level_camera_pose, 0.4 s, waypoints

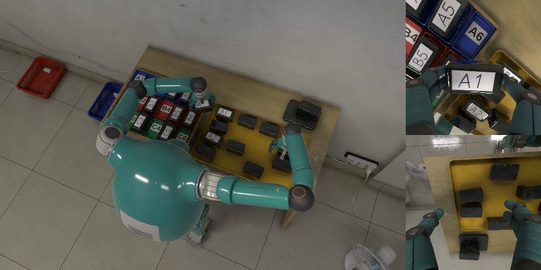R 276 1541 617, 1 100 0, -92 1 40, 111, tips 0 -65 145, 12 64 146, -12 64 146. L -109 1619 937, -1 99 13, 98 -1 19, 92, tips 0 56 146, 12 -53 147, -12 -53 147. Base. Camera 1753, -6 90 42, 100 6 0
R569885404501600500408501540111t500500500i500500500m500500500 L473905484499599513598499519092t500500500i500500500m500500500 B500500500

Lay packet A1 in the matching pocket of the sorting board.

L440906505495599511587499550077t500486500i500511500m500511500
